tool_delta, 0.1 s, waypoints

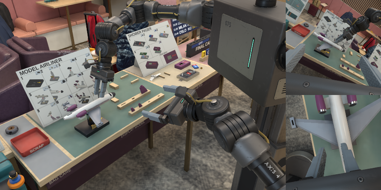R -224 606 1027, -23 94 -24, -74 -1 67, 31. L 29 441 689, -73 19 65, 59 -30 75, 110. Base. Camera 787, -2 52 86, 100 3 0

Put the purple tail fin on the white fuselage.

R446504485501499498500 L500499499500500500500 B500500500
